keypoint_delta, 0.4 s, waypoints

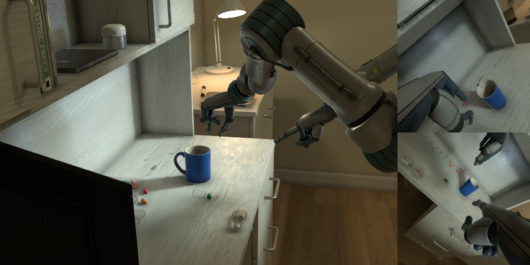R 297 522 1241, 6 99 15, -94 1 33, 0, tips 25 79 94, 27 140 92, 5 29 74, -8 26 69, -19 28 65. L 29 448 1231, -15 98 10, 83 18 -53, 6, tips 15 -30 122, 15 -66 123, 6 -36 86, -8 -31 79, -18 -32 70. Camera 1390, -1 35 94, 100 3 0

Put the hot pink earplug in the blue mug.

done
